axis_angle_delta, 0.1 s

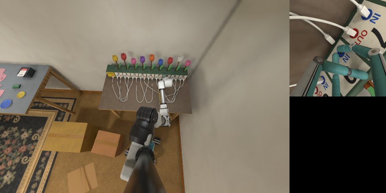R -16 -821 894, 16 -64 -75, 20 -72 66, 36, tips 0 55 154, 7 0 198, -10 0 197. Base. Head -72 66. Camera -11 -57 1992, 12 -39 -91, -95 -31 0

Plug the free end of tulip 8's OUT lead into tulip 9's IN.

position: 0.0 -0.2 -0.1; rotation: 0.86 -0.51 -0.12 0.1; gripper: 3.6; thumb: 0.0 0.1 -0.1; index: 0.0 0.0 0.0; middle: 0.0 0.0 0.0
base: 0.0 0.0 0.0
